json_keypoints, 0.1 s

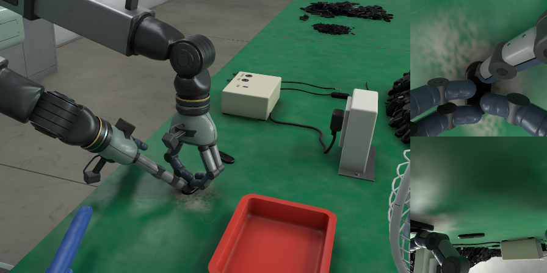R 565 113 20, 42 65 -63, -83 56 2, 126, tips 0 -76 145, 12 74 147, -12 74 147. L 645 98 9, 4 -2 -100, -96 26 -4, 0, tips 0 10 130, 12 -10 131, -12 -4 129. Camera 891 -609 475, -27 85 -44, 95 32 4
{"right": {"points": [514.6, 34.5, 95.4, 625.9, 72.0, 18.4, 504.7, 153.5, 21.4], "thumb": [0.0, -76.3, 145.1], "index": [11.5, 73.8, 146.6], "middle": [-11.5, 73.7, 146.7]}, "left": {"points": [639.7, 99.7, 128.5, 634.8, 100.6, 8.2, 654.4, 95.2, 9.0], "thumb": [0.0, 10.2, 129.6], "index": [11.5, -10.5, 131.4], "middle": [-11.5, -4.1, 129.2]}}

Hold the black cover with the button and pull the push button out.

{"right": {"points": [519.7, 33.1, 81.9, 620.2, 76.2, -2.8, 507.1, 153.0, 13.9], "thumb": [0.0, -60.3, 151.1], "index": [11.5, 73.6, 146.6], "middle": [-11.5, 73.6, 146.8]}, "left": {"points": [641.0, 99.4, 129.5, 636.1, 100.2, 9.2, 655.3, 95.0, 10.0], "thumb": [0.0, 7.0, 128.3], "index": [11.5, -4.8, 128.1], "middle": [-11.5, -4.2, 129.2]}}
